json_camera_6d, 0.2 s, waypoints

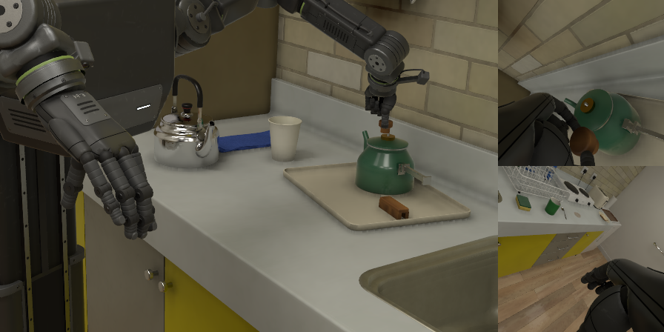R -137 43 779, -4 95 32, 84 20 -50, 81, tips 13 -10 103, 18 89 104, 3 90 105, -11 90 102, -24 88 86. L 292 -85 1748, -4 95 31, -15 30 -94, 14, tips 14 -20 91, 15 -57 92, 6 -37 53, -8 -35 47, -18 -35 42. Base. Camera 626, 4 -95 -31
{"right": {"position": [-0.137, 0.043, 0.779], "rotation": [0.542, -0.247, 0.804, 0.840, 0.199, -0.505], "gripper": 0.081, "thumb": [0.013, -0.010, 0.103], "index": [0.018, 0.089, 0.104], "middle": [0.003, 0.090, 0.105], "ring": [-0.011, 0.090, 0.102], "little": [-0.024, 0.088, 0.086]}, "left": {"position": [0.292, -0.085, 1.748], "rotation": [0.988, 0.086, -0.125, -0.145, 0.301, -0.942], "gripper": 0.014, "thumb": [0.014, -0.020, 0.091], "index": [0.015, -0.057, 0.092], "middle": [0.006, -0.037, 0.053], "ring": [-0.008, -0.035, 0.047], "little": [-0.018, -0.035, 0.042]}, "base": [0.000, 0.000, 0.000]}

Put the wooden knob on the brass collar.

{"right": {"position": [-0.137, 0.043, 0.779], "rotation": [0.542, -0.246, 0.804, 0.840, 0.200, -0.505], "gripper": 0.081, "thumb": [0.013, -0.010, 0.103], "index": [0.018, 0.089, 0.104], "middle": [0.003, 0.090, 0.105], "ring": [-0.011, 0.090, 0.102], "little": [-0.024, 0.088, 0.086]}, "left": {"position": [0.308, -0.105, 1.801], "rotation": [0.999, 0.034, 0.027, 0.015, 0.317, -0.948], "gripper": 0.000, "thumb": [0.015, -0.029, 0.087], "index": [0.016, -0.048, 0.088], "middle": [0.006, -0.037, 0.054], "ring": [-0.008, -0.035, 0.048], "little": [-0.018, -0.036, 0.042]}, "base": [0.000, 0.000, 0.000]}
